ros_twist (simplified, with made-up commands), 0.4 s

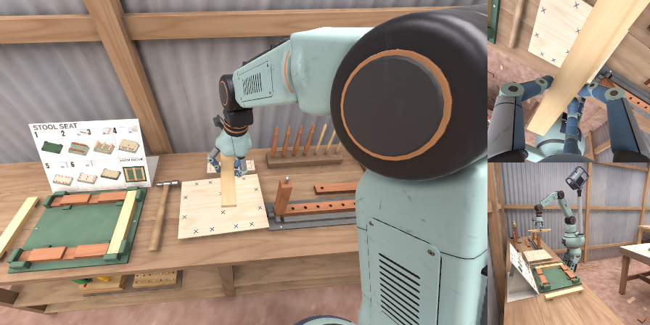R 459 207 1079, -1 12 -99, -1 -99 -12, 34, tips 0 -35 146, 13 16 142, -13 16 142. Base. Head -5 48. Camera 48 204 1563, 67 -6 -74, -9 -100 0

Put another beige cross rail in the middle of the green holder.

twist: {linear: {x: 0.000, y: 0.000, z: 0.000}, angular: {x: 0.00, y: 0.00, z: 0.00}}
gripper: {position: 0.019}
thumb: {thumb_x: 0.000, thumb_y: 0.000, thumb_z: 0.000}
index: {index_x: 0.000, index_y: 0.000, index_z: 0.000}
middle: {middle_x: 0.000, middle_y: 0.000, middle_z: 0.000}
cmd_vel: {linear: {x: -0.002, y: 0.174}, angular: {z: -0.005}}
head: {pan: 0.00, tilt: 0.00}
